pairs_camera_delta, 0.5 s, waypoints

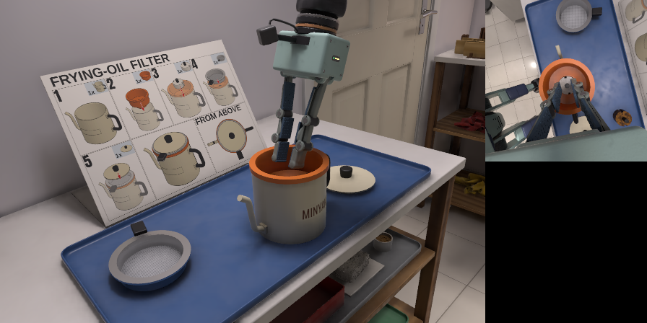R 76 -15 620, -18 96 22, -65 -28 70, 25. Camera 1221, -8 -90 -43

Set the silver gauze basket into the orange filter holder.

position x=-65 y=-15 z=-12 rotation rx=-0.4 ry=-10.7 rz=-5.5 grip=+9
